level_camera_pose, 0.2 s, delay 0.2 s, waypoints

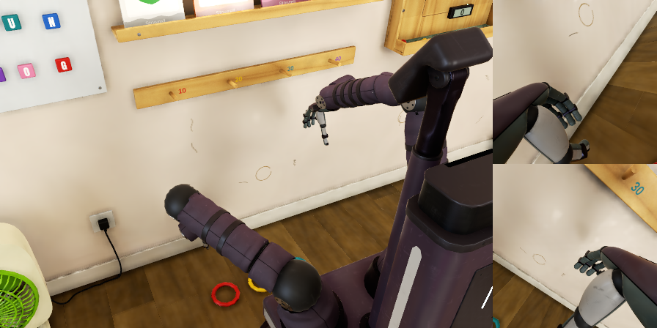R 243 844 1338, 0 100 0, -41 0 91, 114, tips 15 -24 137, 21 109 141, 4 109 141, -13 110 136, -28 111 118. L -165 1247 1192, 5 99 12, -6 12 -99, 33, tips 15 -18 139, 21 -66 140, 4 -66 140, -12 -67 136, -27 -70 121. Camera 1442, -1 59 81, 100 1 0
R561711584500600500459500591114t500500500i500500500m500500500r500500500l500500500 L459812548505599512494512401033t500500500i500500500m500500500r500500500l500500500

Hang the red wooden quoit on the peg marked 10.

L469839539501600506498506400033r500501500
